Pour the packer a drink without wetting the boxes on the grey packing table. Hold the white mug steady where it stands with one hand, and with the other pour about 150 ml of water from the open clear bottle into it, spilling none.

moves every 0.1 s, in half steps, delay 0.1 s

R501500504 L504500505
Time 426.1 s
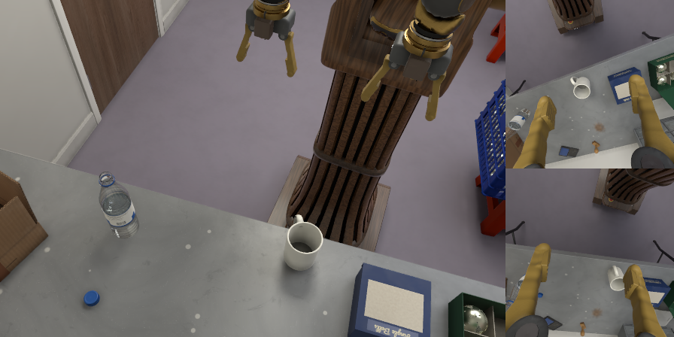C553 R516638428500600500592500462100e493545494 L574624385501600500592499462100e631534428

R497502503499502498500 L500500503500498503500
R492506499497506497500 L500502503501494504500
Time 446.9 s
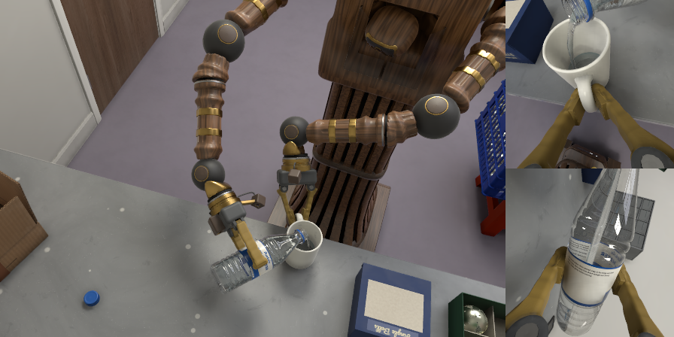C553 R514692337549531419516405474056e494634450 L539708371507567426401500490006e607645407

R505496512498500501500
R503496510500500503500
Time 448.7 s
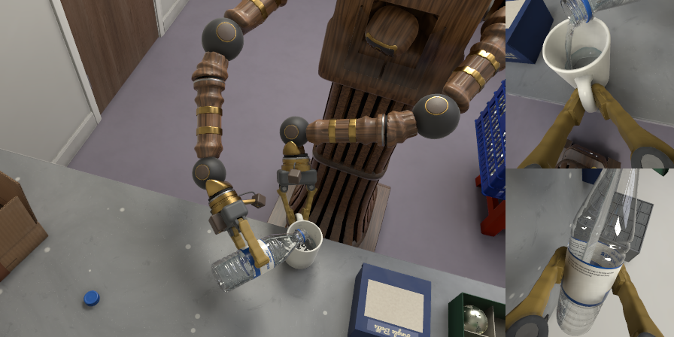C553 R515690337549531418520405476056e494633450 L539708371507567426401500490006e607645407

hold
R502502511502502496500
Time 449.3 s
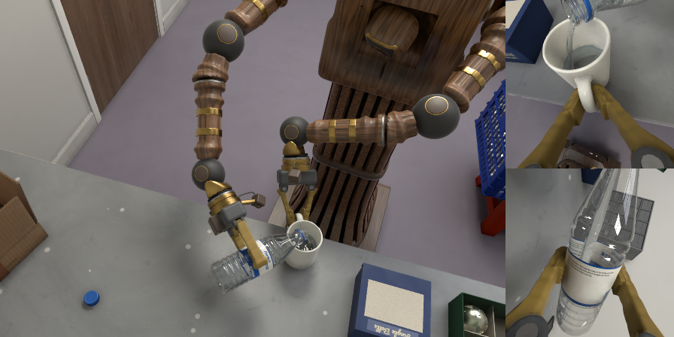C553 R514692337549531419514405473056e494634450 L539708371507567426401500490006e607645407

R498522523516512473500
R500516521512508480500
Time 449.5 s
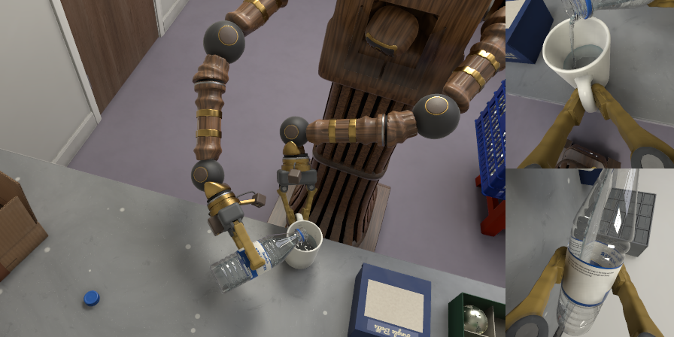C553 R514694338549531419505406468056e495635450 L539708371507567426401500490006e607645407

hold
hold
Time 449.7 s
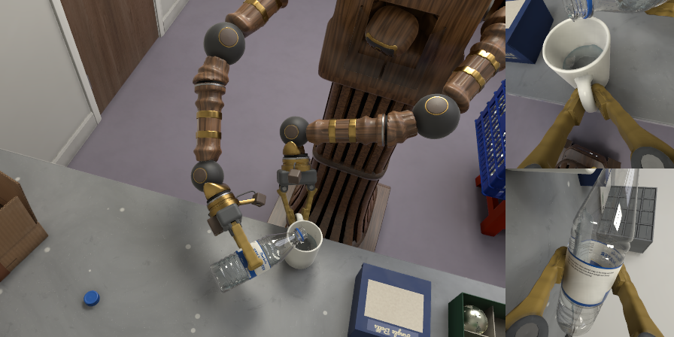C553 R513696339549531419499407464056e495636450 L539708371507567426401500490006e607645407

hold
hold
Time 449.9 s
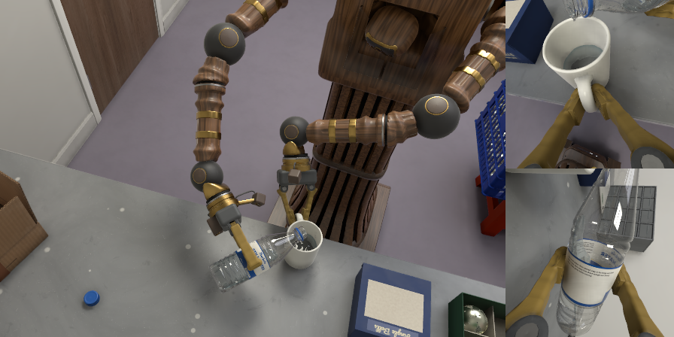C553 R513696339549530419498407464056e495636450 L539708371507567426401500490006e607645407

hold
R503496510
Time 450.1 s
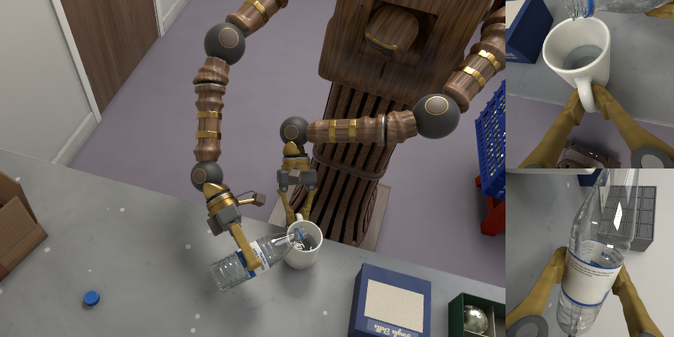C553 R513696339549531419498407464056e495636450 L539708371507567426401500490006e607645407

L503498503500500500540
R503498513502502499500 L503498503500500500540
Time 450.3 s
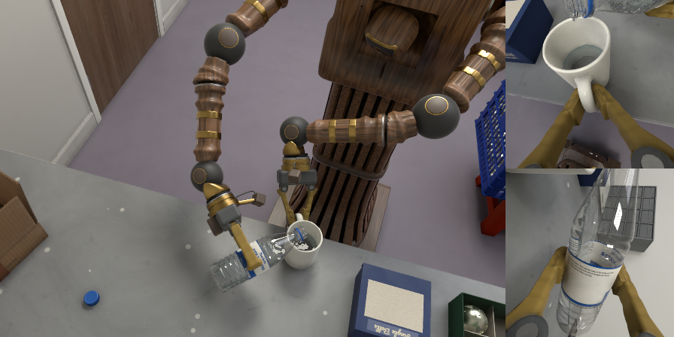C553 R513696339549531419498407464056e495636450 L539708371507567426401500490006e607645407

R503500513503502495500 L503498503500500500540
R503504516505504490500 L504498505500500500532
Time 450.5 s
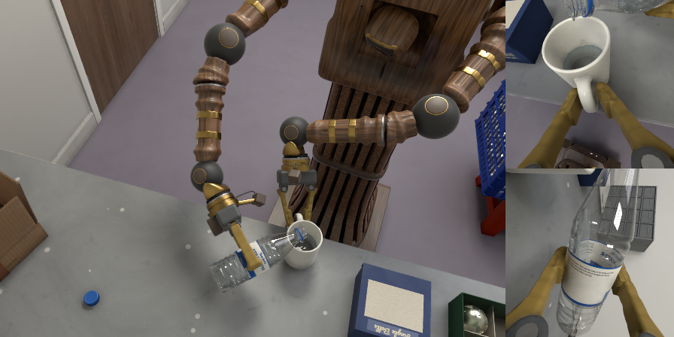C553 R513696339549531419498407464056e495636450 L539709371507567426401500490027e607645407

R503508519508506485500
R503512521512510480500 L504494507
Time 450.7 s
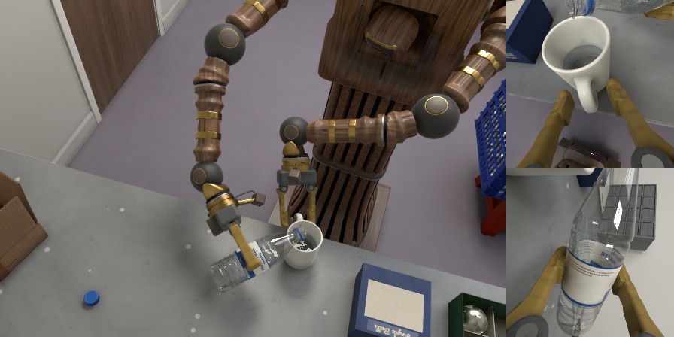C553 R513697339550530419495408462056e495637450 L539709371507567426401500490047e607645407

R500514524516512476500 L503490510
R498512525518512472500 L503480521
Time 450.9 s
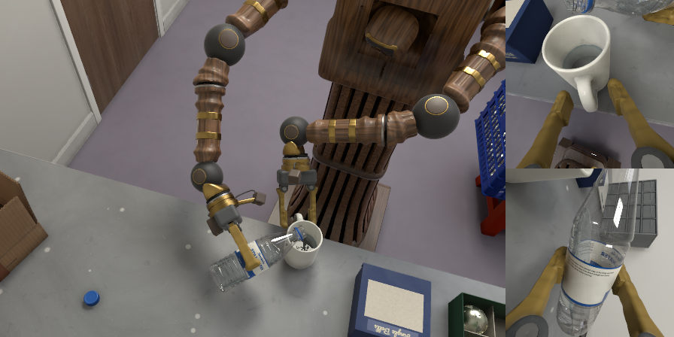C553 R513698340549530418488409459056e495637450 L539708372507567426401500490050e607645407

R494506526520512467500 L500470531
R487498527521514463500 L500462543
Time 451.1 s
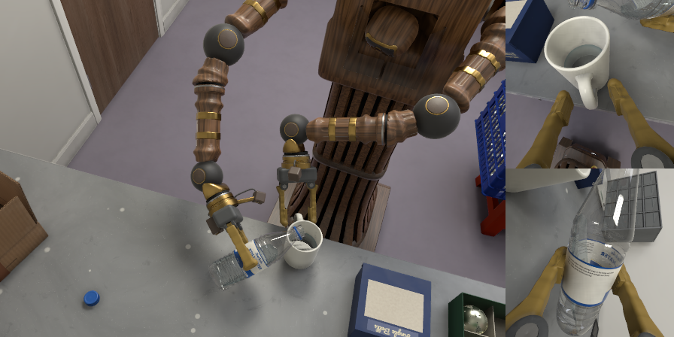C553 R512699341549531418480413455056e494638451 L539707373507567426401500490050e607644407

R479490528522516461500 L498458547
R474482531522516461500 L498458547
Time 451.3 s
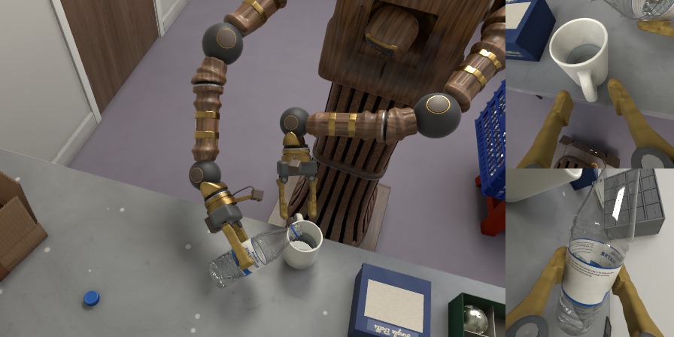C553 R511699343549530418466420450056e493637452 L539703377507567426401500490050e606643406

R468478530522516461500 L497462542
R459476529517518462500 L499468535
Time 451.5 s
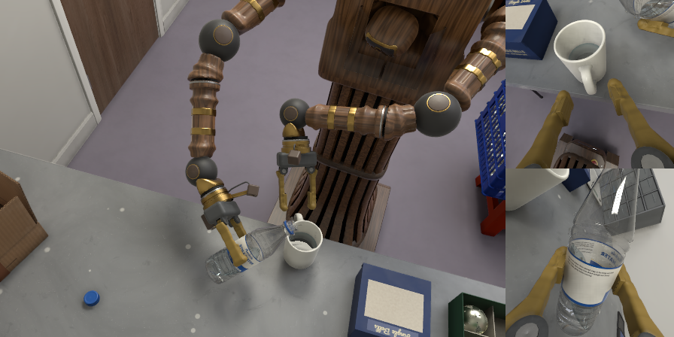C553 R509698344549530418458426448056e492636453 L538701380507567426401499490050e606642406

R451480532513522463500 L499474530
R439482534504528465500 L501480520
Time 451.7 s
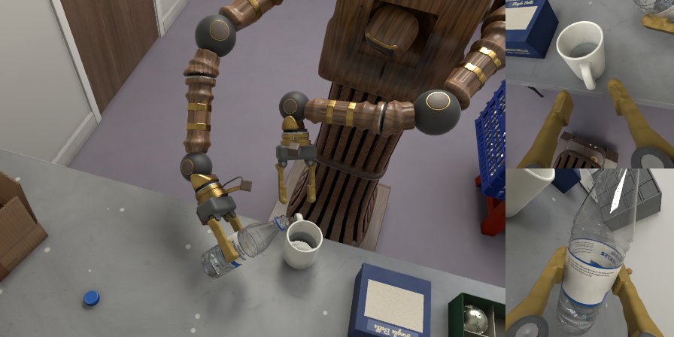C553 R505696346548529417447434446056e490635455 L538698382507567426401499490050e605641406

R428486536498532467500 L500484516
R418490536494536471500 L502486511
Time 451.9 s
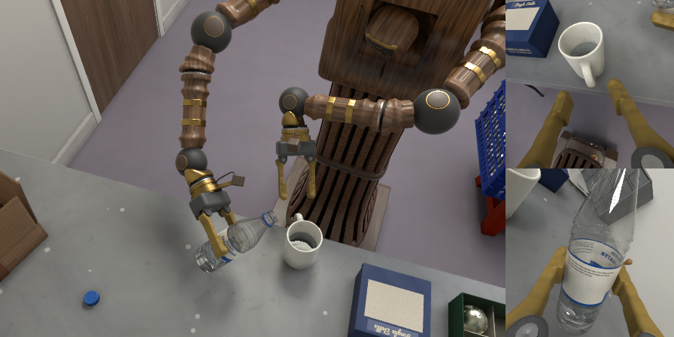C553 R500695348544525414437441450056e487634458 L538697384507567426401500490050e605641407

R412490536491540471500 L502488509
R412492536489540472500 L504488507
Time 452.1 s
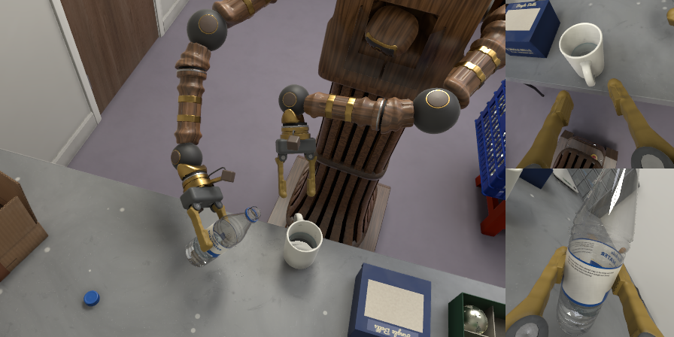C553 R491694351535519408425447460056e483637465 L538696385507567426401500490050e605640406

R411490537489542472500 L502490506
R411492537489542472500 L501490507
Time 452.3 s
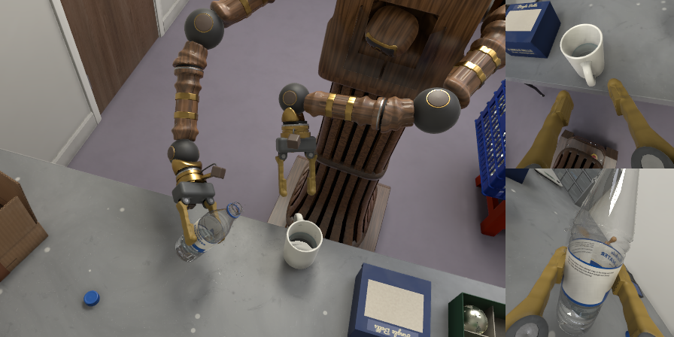C553 R483694353526514404417452471056e481640469 L538695385507567426401500490050e605640406

R411490537489542472500 L501490507
R411492537489540472500 L501490507
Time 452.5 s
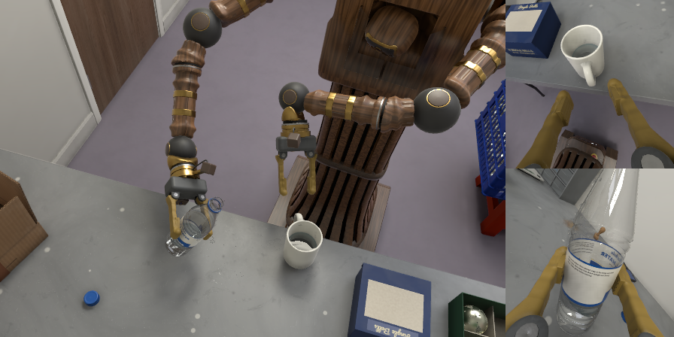C553 R478693355518510402412457480056e481641471 L538694385507567426401500490050e605640406

R411490537488540474500 L502490506
R412492539488542474500 L502490506
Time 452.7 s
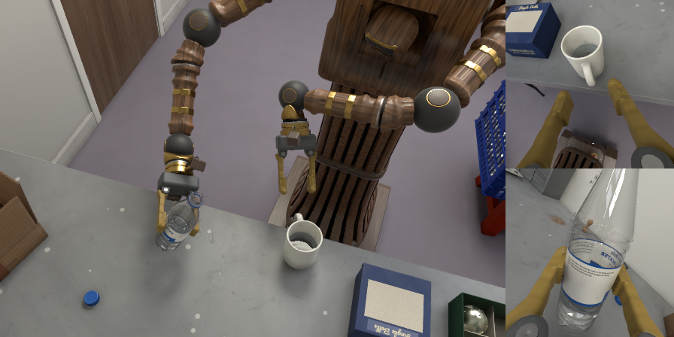C553 R470693357507506400407463491056e480643475 L538694386507567426401500490050e604639406

R412490539488542474500 L504490507
R412490539489542472500 L504488507
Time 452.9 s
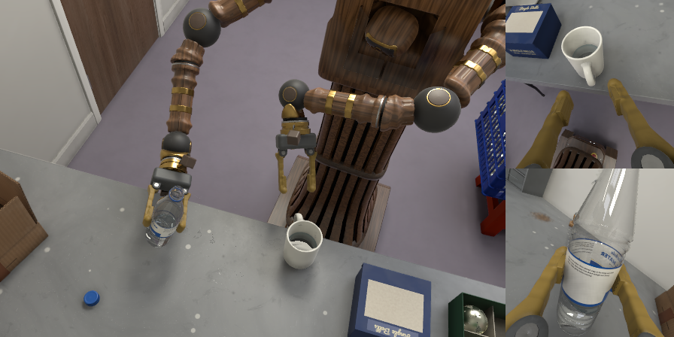C553 R462692360496503400405470503056e479645478 L538693386507567426401500490050e604639406

R412490539489540472500 L504488507
R412492539489540472500 L502490506
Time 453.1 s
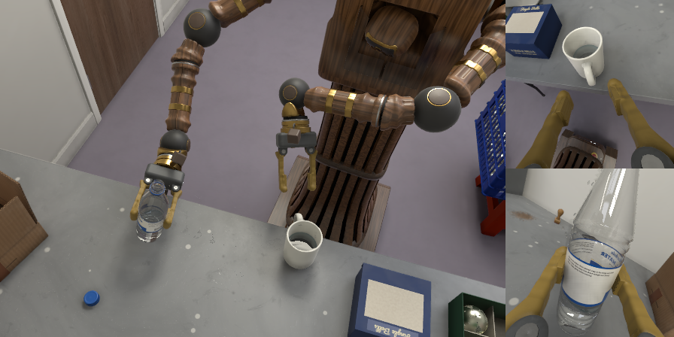C553 R454692363484501401404478515056e479647480 L538692386507567426401500490050e604639406

R413492537489540472500 L501490507
R422498535489536475500 L501492507
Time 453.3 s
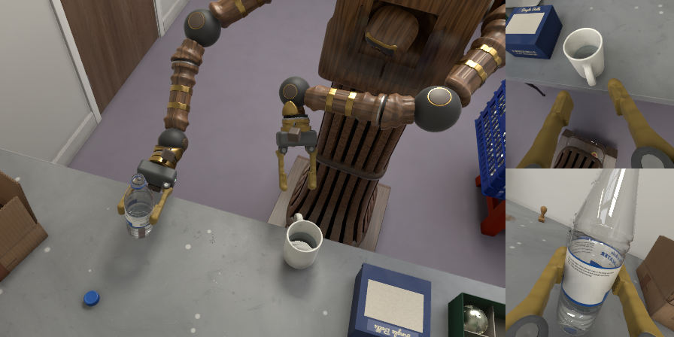C553 R447692365474499404404486526056e479648482 L538692386507567426401500490050e604638406

R435506532490532479500 L501492507
R456520525493524485500 L502494506
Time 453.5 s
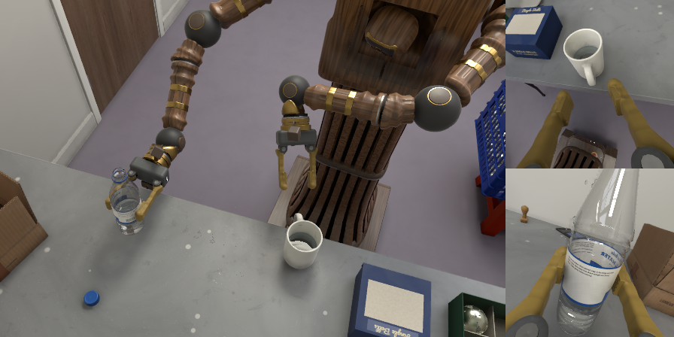C553 R438692368462499408408496538056e480650483 L538691387507567426401500490050e604638406

R473528518497516490500
R489530512
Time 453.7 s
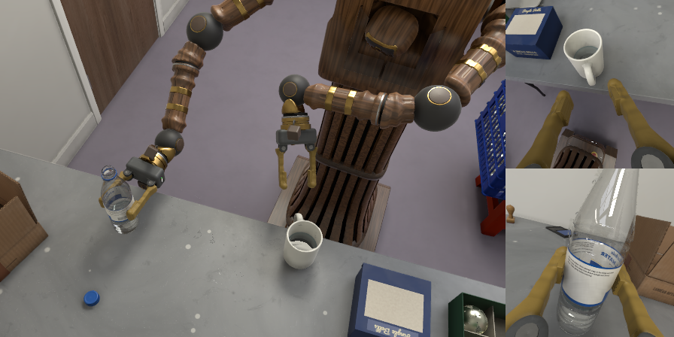C553 R435694369458499409409499543056e481651482 L537691387507567426401500490050e604638406

R501528510
R507520508
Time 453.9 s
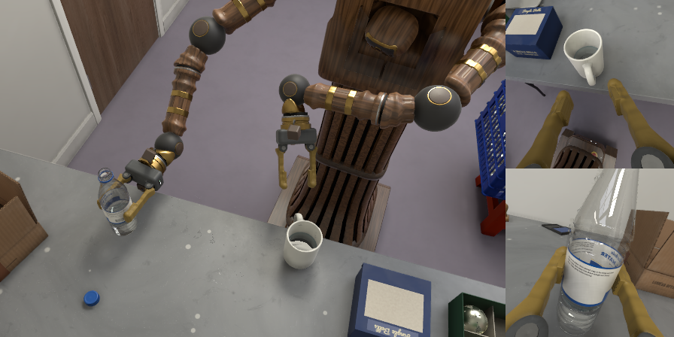C553 R434697370456499410410500544056e482653480 L538691387507567426401500490050e604638406

R509510508
hold
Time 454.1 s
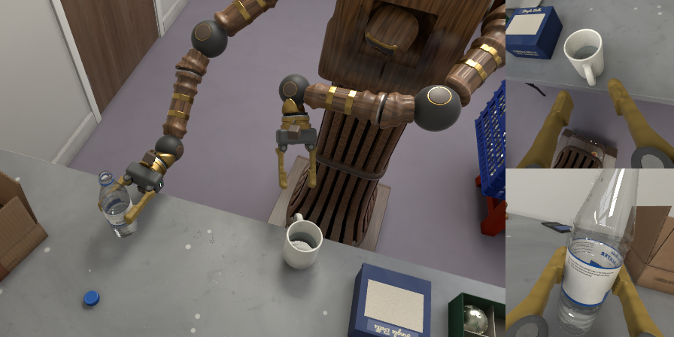C553 R434699370456499410410500544056e484654479 L538691387507567426401500490050e604638406

hold
hold
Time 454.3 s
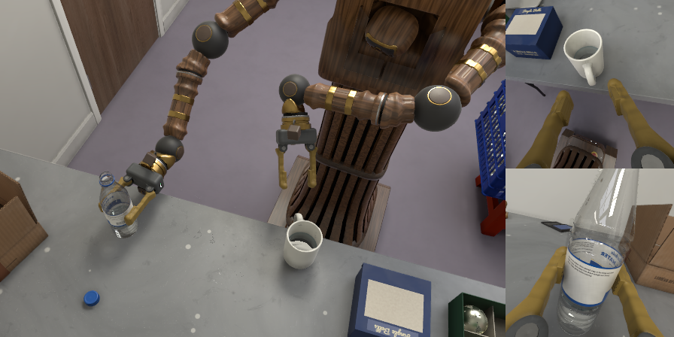C553 R434700370455499410410500545056e484654478 L538691387507567426401500490050e604638406

R508496506500500500540
R508494506500500500540
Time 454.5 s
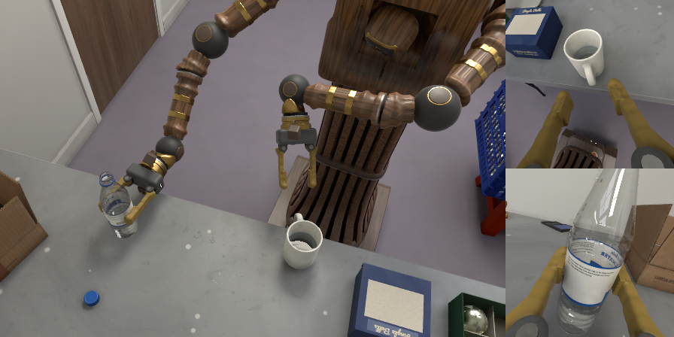C553 R434700370455499410410500545056e484654478 L538691387507567426401500490050e604638406

R508496506500500500540 L503498503
R507494508500500500527
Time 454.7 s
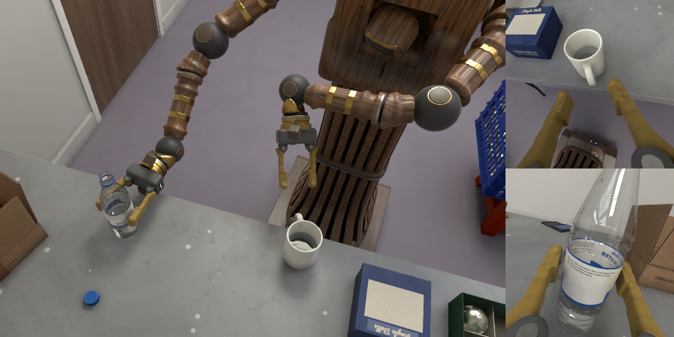C553 R434700370455499410410500545082e484655478 L538691387507567426401500490050e604638406

hold
R508494509
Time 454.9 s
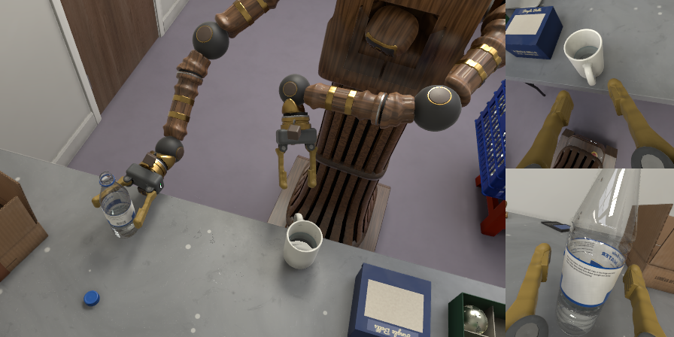C553 R434700370455499410410500545100e485655478 L538691387507567426401500490050e604638406

hold
R513490518
